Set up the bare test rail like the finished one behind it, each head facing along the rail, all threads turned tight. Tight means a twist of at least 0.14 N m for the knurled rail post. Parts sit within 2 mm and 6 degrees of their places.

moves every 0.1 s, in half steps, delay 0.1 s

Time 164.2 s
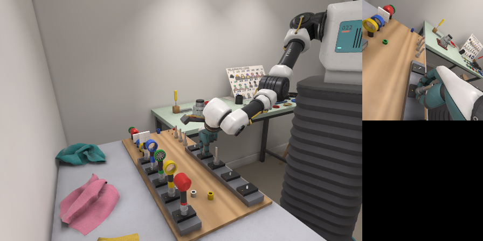C519 R520600437500600500489500599014t515530625i524559626m507559625r489543556l478542551e590542455

R503496497500474500500t499500500i500499500m499500500
R503496497500446500500t500498500i500502500m499502500
R504498499498416501500t500496500i500503500m500504500
R504498499498396501500t500494499i500510499m500507499r500499502l500499501
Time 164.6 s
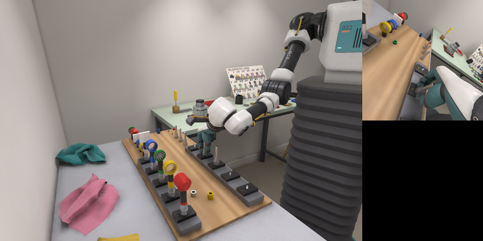C519 R520600437500600500465500594017t515529625i525562627m506561626r489543556l478542551e594547457

R503496501500390500500t500497499i499508498m501507499r501497504l501498505
R503496501501390502500r500499505l500499503
R501498502501390502500t500501500i499500499m500502500r500499503l501498505
R503498501501388502500m500500501r500501504l500500503
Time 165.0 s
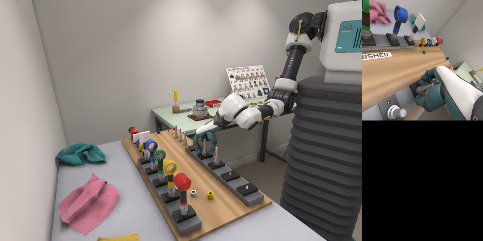C519 R520600437501600500410501545029t515525624i524570625m506568625r490541560l478541554e606560471

R503496501500388500500i500498501
R503496501500390500500m500499500r500501503l501500502
R502498499500388500500r500500502
R502498499500388500500i500499500
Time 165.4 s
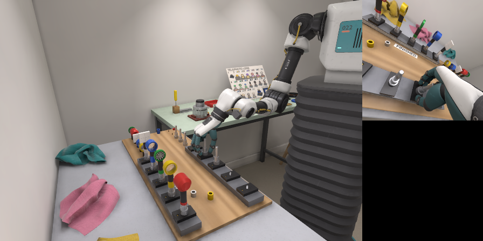C519 R520600437500600501405500469027t515526624i524568626m506568625r490542564l478540558e608565488

R502498499499390498500r500499501l500500501
R502498499499388498500r500499501
R502496499499390498500l500499501
R502496499497400499500r500499501
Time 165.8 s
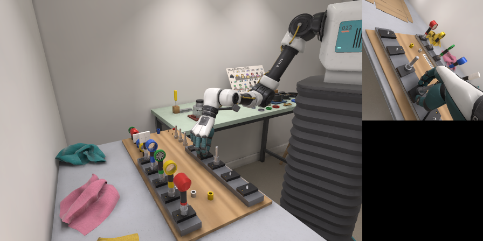C519 R520600437499600501452501412027t515526624i524567626m506567625r490541565l478540559e597561503

R500496500497418499500
R502496499499444498500t500501500
R502496499499470498500
hold
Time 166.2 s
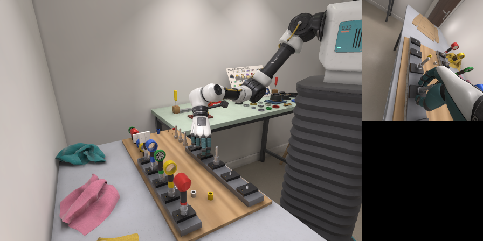C519 R520600436499600500498500400026t515526624i524567626m506567625r490540566l478539559e586554502

R503496501
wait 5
R503498501
hold
hold
R502498499
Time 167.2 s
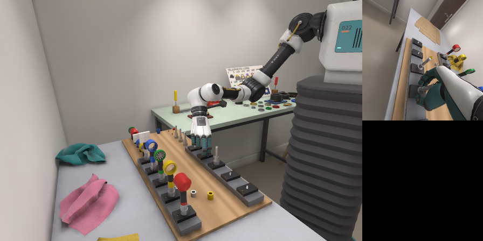C519 R520600437500600500503500400026t515527624i524567626m506567625r490540566l478539559e585553502

hold
hold
Rt500504500i500494499m500496500
R503494501i500494499
Ri500495500m500496500
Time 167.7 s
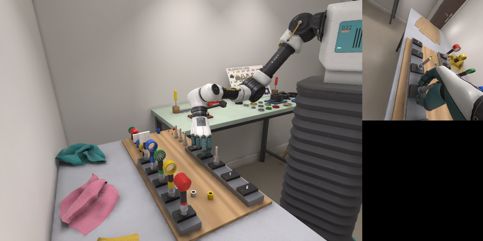C519 R520600437500600500503500400024t515527624i524566625m506567625r490540566l478539559e585553502

Rt500499500i500496500m500495500
Ri500496500
R502496499502502499500i501500500m500495500
R503496501502510499500t501506499i499498499m500498499
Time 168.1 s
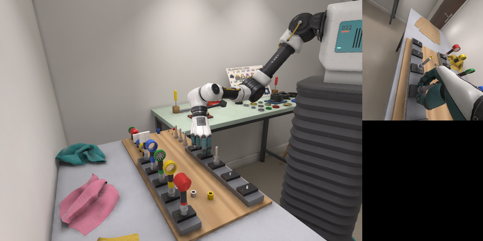C519 R520600437500600499503500400018t515528624i524561625m506561625r490540566l478539559e585553502

R503498501500522500500t502517495i498492497m500494496r500500498l501501498
R503498501500538500500t502521493i498490496m500492495r500500497
R503496501500552500500t502519494l501501497
R504496499500560500500i498490497m499491497r500500497
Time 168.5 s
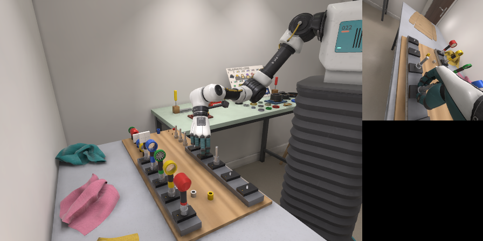C519 R520600437500600500489500401014t515531623i524560625m506560624r490540564l479539558e587555503

R504496499501562502500r500500497l500500498
R502496499501560502500t503519494i498489497m499490496l500500498
R502496499501560502500t503518494m500491496r500500497l500500498
R503496501500562500500l500501498
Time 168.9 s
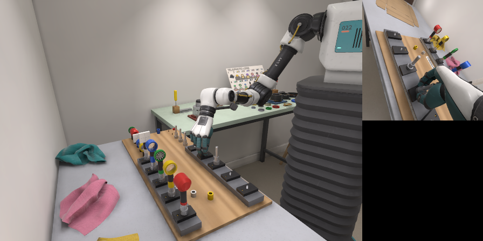C519 R520600437500600500450500414013t514532624i523560625m506560625r490540561l479540555e595560504

R503496501500562500500i498490496r500501497l500501498
R503496501500562500500t503519494i498489496l500501498
R503496501501560502500t504522492i498488495m499489495r500501498l500501498
R503496501501560502500t503518494i498490496m499491496l500501498
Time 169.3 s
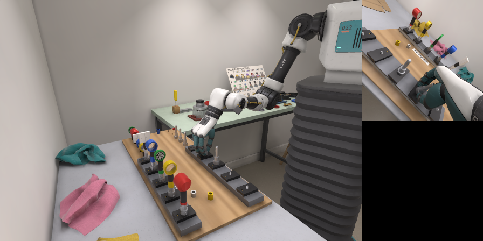C519 R520600437500600500418500442013t514532624i524560625m506560625r490541558l478541553e603563498

R503496501502560499500t504518494r499501499
R502496499502546499500
R503496501502532499500t505521493i498489496m500490495r500501499
R503496501501522502500t506524491i498488495m500488494r500502499
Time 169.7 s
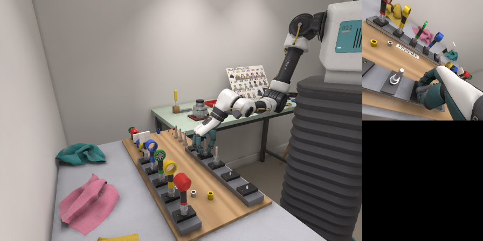C519 R520600437501600500403500474013t513532624i524560625m506560625r490541557l478542551e608565489

R503496501500520500500t507526490i497486495m500487494
R503496501500520500500
R502496499500496500500i497487495
hold
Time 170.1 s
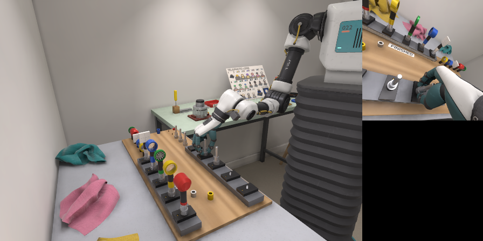C519 R520600437500600500400500491013t512532624i524559625m507560625r490543556l478542551e608565486

hold
hold
hold
R504496501501514502500t508527489
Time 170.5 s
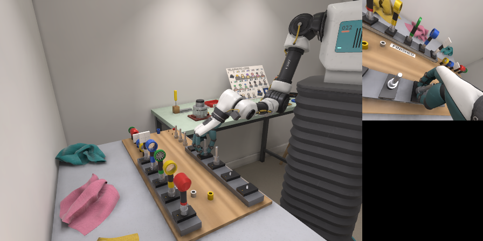C519 R520600437500600500401500486013t513532624i524559625m507560625r490543556l478542551e608565487

R503496501501526502500
R503496501500534500500
R503496501500534500500
R503496501500534500500
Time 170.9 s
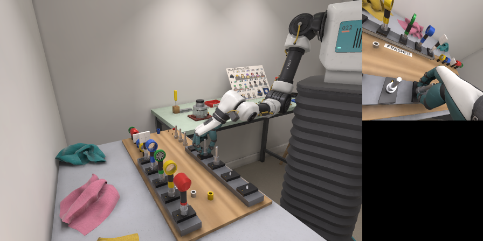C519 R520600437499600500400499497013t513532624i524559625m507560625r490543556l478542551e609564484

R503496501500532500500
R503496501500534500500
R503496501500532500500
R503496501502522499500t510527489m498486493
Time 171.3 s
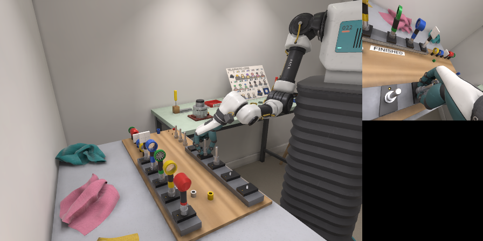C519 R520600437500600500402500522013t512532623i524559625m507561625r490543556l478542551e609563479

hold
hold
R503496503500510500500t512526489i497486495
R504496505500520500500
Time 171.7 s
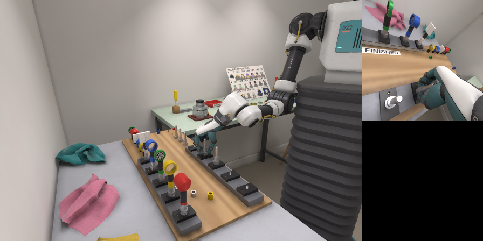C519 R520600437500600500405500531012t511532623i524559625m505560625r490543556l478542551e608562476

R503496503500526500500t513526489m500488494
R501496502500524500500
R501496502500516500500i495484493m501491496
hold
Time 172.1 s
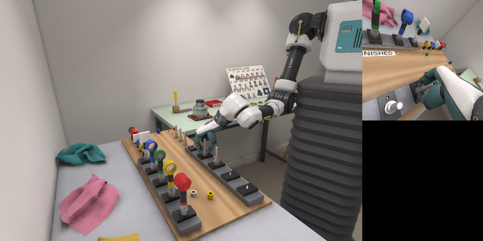C519 R520600437500600500410500543011t512533623i525560625m505558624r490543556l478542551e607561473

hold
hold
hold
R501496497t506514496i499491497m500496498
